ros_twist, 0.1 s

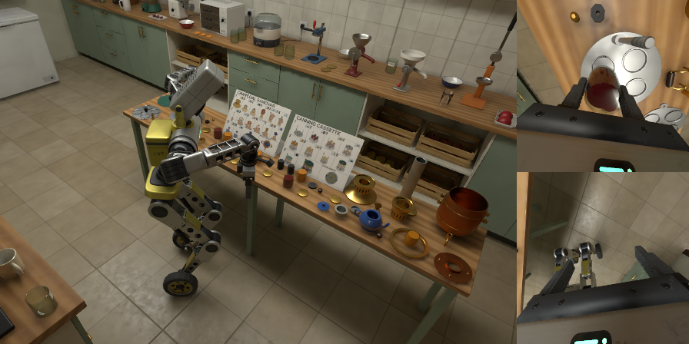R 335 -322 300, 0 0 -100, 0 -100 0, 110. L -1 760 132, 0 0 -100, -91 -42 0, 57. Base. Camera 292 -1337 1195, 6 78 -63, 100 -4 5

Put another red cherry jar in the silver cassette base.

right_twist: {linear: {x: 0.000, y: 0.000, z: 0.000}, angular: {x: 0.00, y: 0.00, z: 0.00}}
right_gripper: {position: 0.110}
left_twist: {linear: {x: -0.009, y: 0.001, z: -0.111}, angular: {x: 0.00, y: 0.00, z: 0.00}}
left_gripper: {position: 0.047}
cmd_vel: {linear: {x: 0.000, y: 0.000}, angular: {z: 0.00}}
